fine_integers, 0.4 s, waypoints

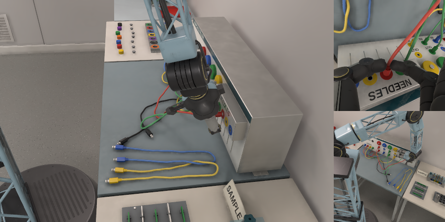R 547 -519 999, 54 18 -82, 27 89 38, 5, tips 0 -18 158, 30 119 162, 0 11 160, -30 122 160. Camera 35 -1026 1566, 44 65 -62, 84 -54 3
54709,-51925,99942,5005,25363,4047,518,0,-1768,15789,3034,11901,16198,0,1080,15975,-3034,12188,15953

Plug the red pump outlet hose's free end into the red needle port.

56399,-52030,100261,4920,25416,4095,0,0,-1155,15589,3034,11001,16849,0,372,15553,-3034,10934,16911
